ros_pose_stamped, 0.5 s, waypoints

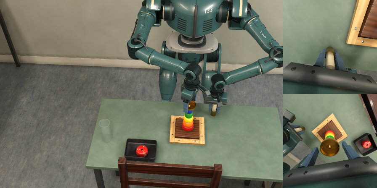R 506 -6 203, 0 0 -100, 91 -41 0, 77. L 382 129 33, 1 1 -100, -9 -100 -1, 28. Base. Camera 1668 -62 1464, -69 -10 -72, -11 99 -3
right_pose: {position: {x: 0.5058, y: -0.0059, z: 0.2034}, orientation: {x: -0.840, y: -0.542, z: 0.002, w: 0.000}}
right_gripper: {position: 0.0770}
left_pose: {position: {x: 0.3823, y: 0.1289, z: 0.0335}, orientation: {x: -0.999, y: 0.045, z: -0.005, w: 0.005}}
left_gripper: {position: 0.0283}
base: {forward: 0.0000, left: 0.0000, turn_left: 0.000}

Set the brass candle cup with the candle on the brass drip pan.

right_pose: {position: {x: 0.5079, y: -0.0141, z: 0.2464}, orientation: {x: -0.868, y: -0.497, z: 0.002, w: 0.001}}
left_pose: {position: {x: 0.3841, y: 0.1260, z: 0.0832}, orientation: {x: -1.000, y: -0.024, z: -0.006, w: 0.005}}
left_gripper: {position: 0.0193}
base: {forward: 0.0000, left: -0.0002, turn_left: 0.000}
